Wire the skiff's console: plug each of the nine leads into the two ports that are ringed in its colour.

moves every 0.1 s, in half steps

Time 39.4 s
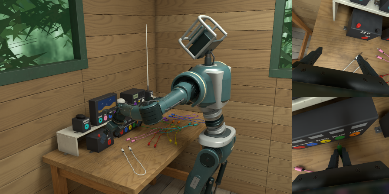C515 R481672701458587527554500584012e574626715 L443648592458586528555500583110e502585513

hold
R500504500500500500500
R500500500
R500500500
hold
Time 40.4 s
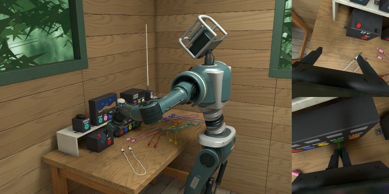C515 R479674703458587527554500584012e573625715 L443648592458586528555500583110e502585513

R478498517
R474498519
R473496520
R476496518
hold
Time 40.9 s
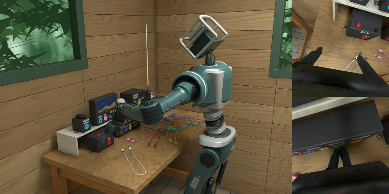C515 R476674705460588526553500585012e570623714 L444647592458586528555500583110e502585513

hold
R486496512
R492498505
R497498502
R498500501503500505514
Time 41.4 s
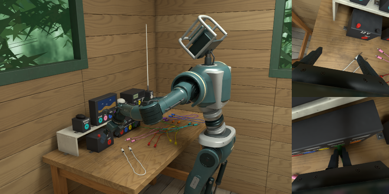C515 R476674705459587526554500584012e570624714 L443648592458586528555500583110e502585513

hold
R500500500
R502500499500500500500
hold
R505494497
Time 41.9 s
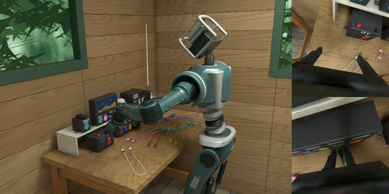C515 R476674705458587527554500584026e571624715 L443647592458586528555500583110e502585513

R512486492
R529476490500504500500
R546468494500510500500
R568462506500522500500e537502528
R587460520500534500500
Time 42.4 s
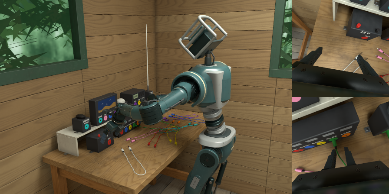C515 R488666705461586531562500578026e576625719 L443648592458586528555500583110e502585513

R604462535500544500500
R612464546500552500500
R615464551499556498500
R615464551499558498500e556500523
R617464550502558499500e556496523
